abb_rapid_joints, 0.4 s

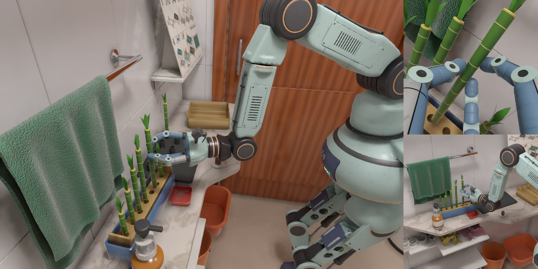R joints -19 52 113 1 -83 87, 617 219 196, 95 30 1, 30 -95 1, 21, tips 0 -15 147, 17 11 148, -17 11 147. Torso joints 286. Base. Camera 420 768 594, 10 -85 -51, -99 -12 1
MoveAbsJ [-18.9,52.4,113.1,1.2,-83.0,86.8], vmax, fine, tool0;
g_MoveTo 20.6;
Set_thumb [0.0,-14.8,147.2];
Set_index [16.7,11.2,147.7];
Set_middle [-16.8,10.9,147.1];
Set_torso [285.8];
Set_base [0.0,0.0,0.0];

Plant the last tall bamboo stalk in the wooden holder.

MoveAbsJ [-18.9,52.7,111.8,1.3,-81.8,86.8], vmax, fine, tool0;
g_MoveTo 5.7;
Set_thumb [0.0,-8.5,144.5];
Set_index [15.8,7.0,146.8];
Set_middle [-15.8,7.7,146.4];
Set_base [0.0,-0.2,0.0];
